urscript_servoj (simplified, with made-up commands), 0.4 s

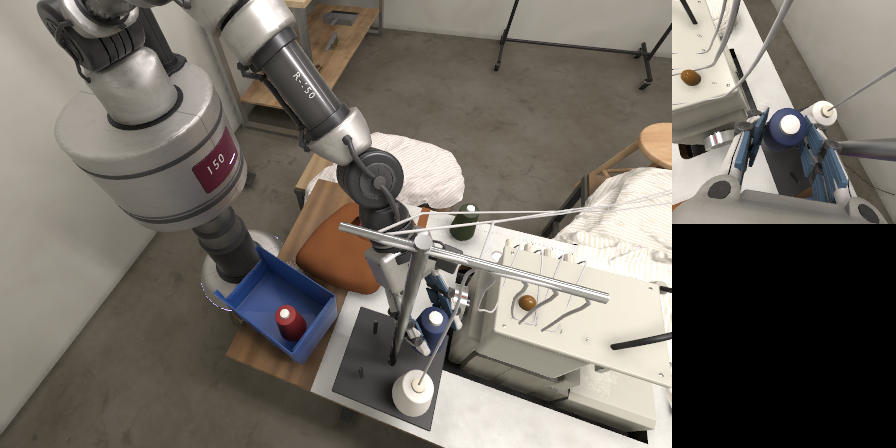R joints 15 58 80 -61 13 -104, 705 -231 284, 50 -34 -80, -57 -82 0, 51. Torso joints 216. Camera 667 -420 810, -26 50 -83, 93 36 -8
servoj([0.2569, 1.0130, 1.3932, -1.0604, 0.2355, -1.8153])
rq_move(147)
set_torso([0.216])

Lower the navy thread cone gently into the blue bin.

servoj([0.2097, 0.9239, 1.5427, -1.0846, 0.3089, -1.5871])
rq_move(166)
